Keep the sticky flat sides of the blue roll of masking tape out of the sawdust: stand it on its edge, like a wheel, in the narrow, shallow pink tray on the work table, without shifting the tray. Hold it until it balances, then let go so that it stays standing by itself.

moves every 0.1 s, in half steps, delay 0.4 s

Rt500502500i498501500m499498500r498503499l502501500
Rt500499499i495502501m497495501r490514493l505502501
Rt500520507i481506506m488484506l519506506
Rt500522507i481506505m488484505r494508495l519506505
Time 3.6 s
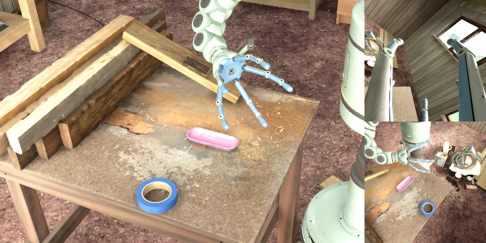C537 R536708538535507407406503465182t500400692i595469692m559581692r441581692l405469692e536661621

Rt500522506i481506504m488483504l519506504
Rt500523504i480506503m492489502l520506503
Rt500521503i480506502m493491501l520506502
Rt500515501i480506501m495493500l520506501
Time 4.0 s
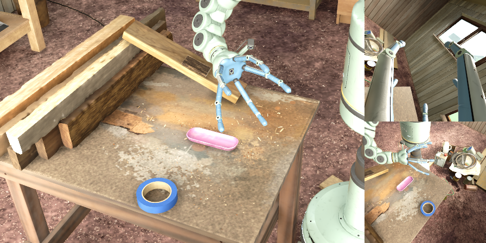C537 R536708538535507407406503465180t500413696i582473695m551570695r432593685l418473695e536660621

Rt500509500i480506500m496495499l520506500
Rt500507499i483505499m497496499l519506499
Rt500506499i488504498m497496499l519506498
Rt500506499i492502498m497495499l519506497
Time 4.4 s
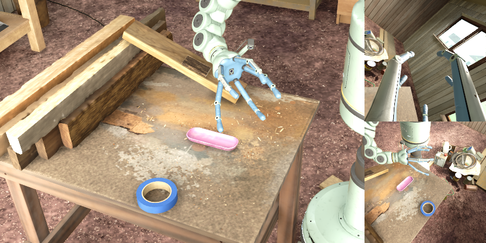C537 R536708538535507407406503465148t500442701i556482699m539554698r431594684l444482699e536660621

Rt500507498i494502497m497495498l519506496
Rt500508497i494502497m497496498l518506495
R492504497t500509497i494502497m497496498l518506494
R479508491t500510497i494502497m496495498l518506493
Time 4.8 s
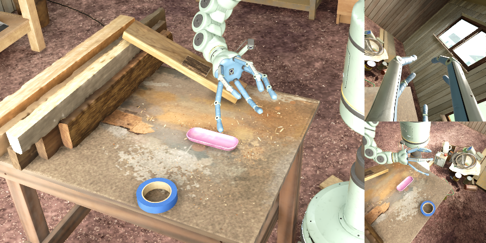C537 R536708538535507407406503465135t500453700i535489697m534547697r431594684l472491697e536660621

R464514484507502501500t500510496i495502497m496495498l517506492
R452522477514506501500t500509496m496495498l517505491
R443522475520510503500t500506496l516505490
R444522474528514504500t500503498l512504491
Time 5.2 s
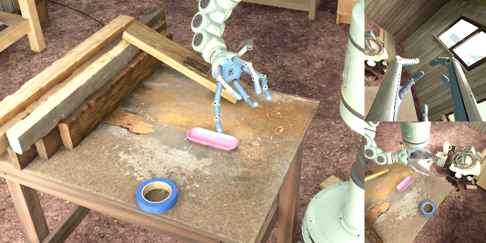C537 R535708538535507407406503465124t500463697i528491694m530541694r431594684l494498691e536661621

R447520476533516506500l508503492
R453520476535518507500l506502493
R452522477535518507500l505502494
R452522477537518509500l504501494
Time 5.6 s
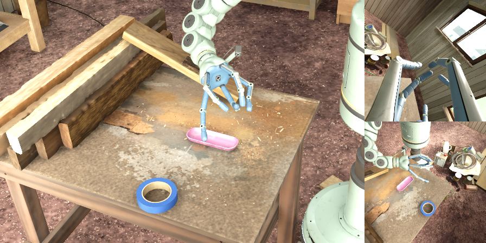C537 R524713533531518407405505469111t500475691i523492691m526536692r431594684l516505679e534663617

R453524476537518509500l503501494
R453522476535518510500l503501494
R453524476534518512500l503501494
R454526474534518512500l502501494
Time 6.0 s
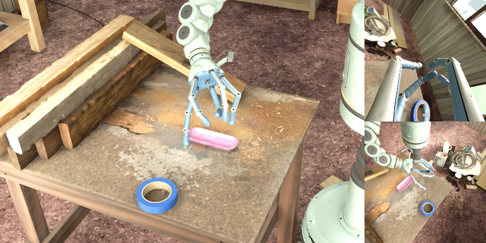C537 R513720528519542411402507483111t500475691i523492691m526536692r431594684l524508670e532650608

R457530474531520512500l502501494
R457534474531520512500l502501494
R457538474532522515500l502501494
R457540471530522516500l502501494
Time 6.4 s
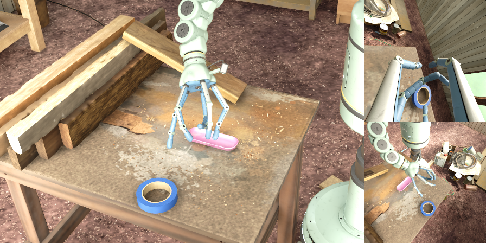C537 R502726524505563423400503496111t500475691i523492691m526536692r431594684l528509661e533639596

R458542472529524515500l502501494
R458546472528526517500l501500494
R461550472524528519500l501500494
R466554473518530519500
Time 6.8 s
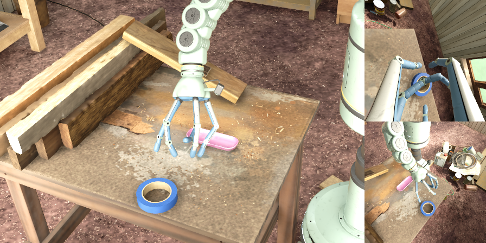C537 R490736519486580441401492512111t500475691i523492691m526536692r431594684l531510652e536635577

R470554476513526516500
R479554478508522512500
R484546485504514508500
R491536493
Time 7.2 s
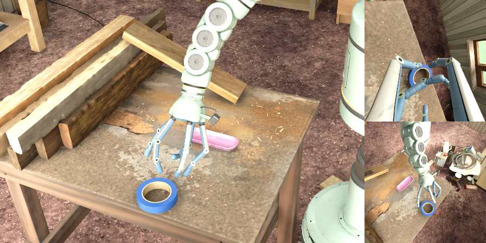C537 R481747515468585459407478528111t500475691i523492691m526536692r431594684l533511644e538640561

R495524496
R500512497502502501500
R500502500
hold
